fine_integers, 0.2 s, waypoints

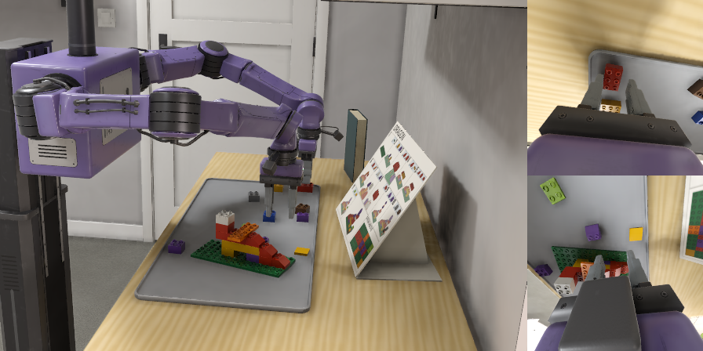R 523 -16 109, 1 0 -100, 100 -1 1, 42. L 544 439 51, -1 0 -100, 2 -100 0, 42. Base. Camera 688 -1427 655, -14 94 -31, 99 15 3
52330,-1552,10947,22291,22085,62,4173,54390,43881,5147,-31395,-239,167,4159,0,0,0

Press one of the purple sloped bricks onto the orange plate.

48394,1114,7951,22312,22130,8,4173,54391,43905,5117,-31391,-235,164,4159,2,-1,2
